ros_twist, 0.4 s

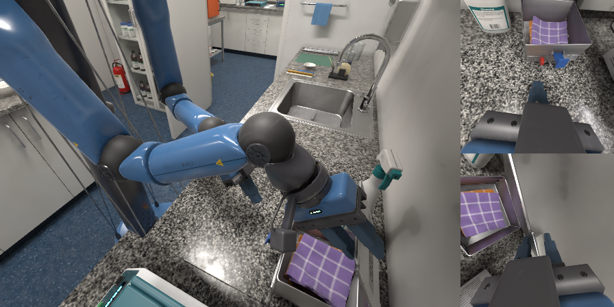R 745 -218 263, 76 -6 -64, 64 -5 77, 30. L 546 -66 92, 67 -23 -71, -32 -95 0, 0. Base. Camera 614 -431 580, -28 70 -66, 93 38 1

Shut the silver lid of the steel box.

right_twist: {linear: {x: -0.128, y: 0.010, z: -0.102}, angular: {x: 0.00, y: 0.00, z: 0.00}}
right_gripper: {position: 0.030}
left_twist: {linear: {x: 0.000, y: 0.000, z: 0.000}, angular: {x: 0.00, y: 0.00, z: 0.00}}
left_gripper: {position: 0.000}
cmd_vel: {linear: {x: 0.000, y: 0.000}, angular: {z: 0.000}}
